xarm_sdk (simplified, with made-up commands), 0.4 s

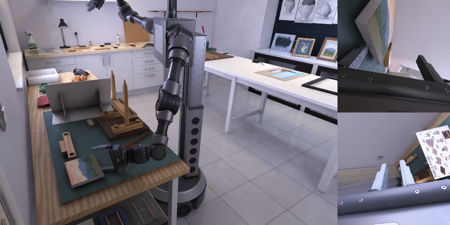R 547 -278 718, 60 62 -51, 0 -63 -78, 28. L 552 539 78, 93 -32 -20, 19 -6 98, 109. Base. Camera 463 1443 736, -24 -87 -43, -96 26 1
right.set_servo_cartesian([547.4, -278.0, 717.8, -123.2, -22.1, -30.2])
right.set_gripper_position(213)
left.set_servo_cartesian([552.1, 538.8, 78.2, 101.3, 0.5, 71.1])
left.set_gripper_position(844)
base.move(0.0, 0.0, 0.0)

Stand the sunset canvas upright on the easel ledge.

right.set_servo_cartesian([548.0, -277.8, 717.6, -123.2, -22.1, -30.2])
left.set_servo_cartesian([558.6, 541.7, 77.9, 103.9, 4.5, 72.3])
left.set_gripper_position(450)
base.move(0.1, 0.0, 0.0)
